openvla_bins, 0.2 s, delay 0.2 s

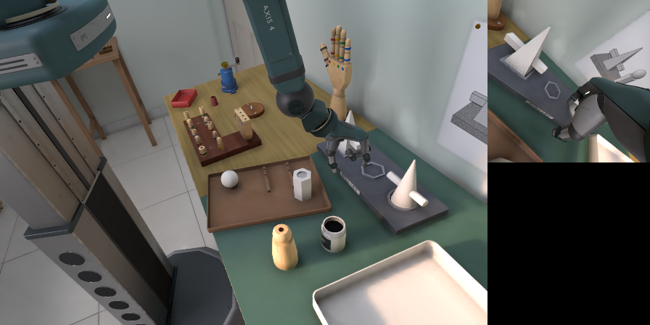R 255 7 713, 22 83 51, 97 -25 -1, 36, tips 15 11 124, 15 82 125, 6 43 74. Camera 602, -17 -74 -65

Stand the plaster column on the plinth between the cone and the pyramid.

100 125 126 148 143 142 97 128 128 128 128 128 128 128 128 128
